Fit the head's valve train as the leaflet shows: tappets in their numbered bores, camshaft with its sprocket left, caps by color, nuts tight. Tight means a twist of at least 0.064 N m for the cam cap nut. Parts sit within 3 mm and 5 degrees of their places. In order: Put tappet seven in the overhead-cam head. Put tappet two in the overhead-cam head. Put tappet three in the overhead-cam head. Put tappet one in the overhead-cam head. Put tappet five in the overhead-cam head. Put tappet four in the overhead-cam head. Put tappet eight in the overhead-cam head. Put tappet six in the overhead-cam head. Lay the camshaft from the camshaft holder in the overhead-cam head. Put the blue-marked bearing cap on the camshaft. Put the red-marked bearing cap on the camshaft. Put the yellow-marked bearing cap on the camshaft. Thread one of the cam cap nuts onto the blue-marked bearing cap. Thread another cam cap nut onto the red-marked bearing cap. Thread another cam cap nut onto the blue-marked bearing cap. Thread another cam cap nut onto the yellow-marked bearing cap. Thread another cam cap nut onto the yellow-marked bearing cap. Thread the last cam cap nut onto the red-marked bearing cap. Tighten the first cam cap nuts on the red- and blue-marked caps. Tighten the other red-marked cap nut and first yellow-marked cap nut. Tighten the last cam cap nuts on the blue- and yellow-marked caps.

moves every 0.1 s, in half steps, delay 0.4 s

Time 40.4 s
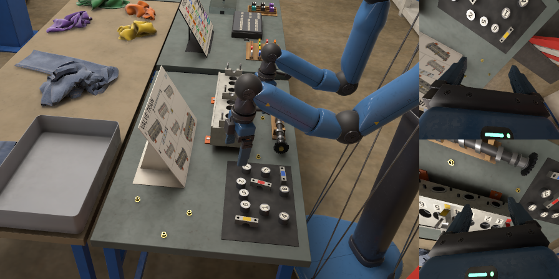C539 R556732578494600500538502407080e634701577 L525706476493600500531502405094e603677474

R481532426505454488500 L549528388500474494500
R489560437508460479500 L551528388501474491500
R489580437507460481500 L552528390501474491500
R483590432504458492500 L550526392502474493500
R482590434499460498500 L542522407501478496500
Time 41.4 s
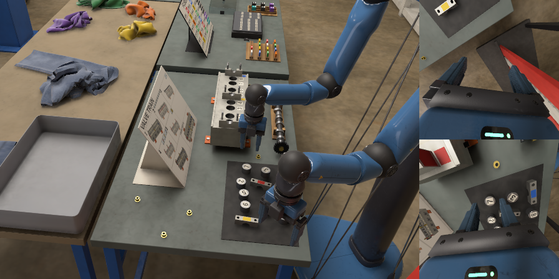C539 R543749530501600501598499483046e615697566 L552722414498600500572501431094e620686450

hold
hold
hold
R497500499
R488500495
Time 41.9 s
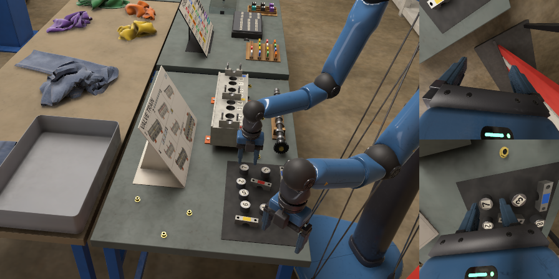C539 R542759526500600500600500492046e612696563 L553723411498600500574501432094e621686448

R478500490
R475498487
R477498488
hold
R497500499
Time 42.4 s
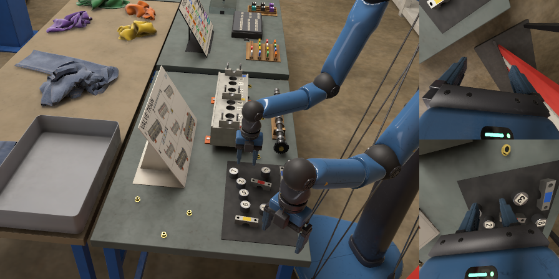C539 R540759525500600500600500492046e611696563 L553723411498600500574501432094e621686448

hold
hold
R485498492
R470500484
R467500483
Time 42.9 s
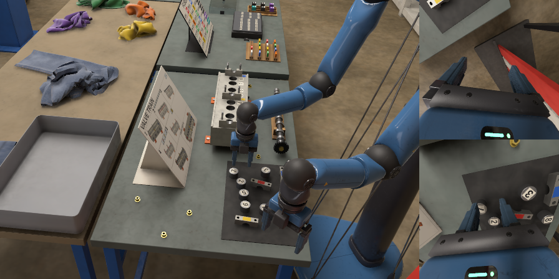C539 R537760523500600500600500492046e607694560 L553723411498600500574501432094e621686448

R472500486
R482498491
hold
hold
hold
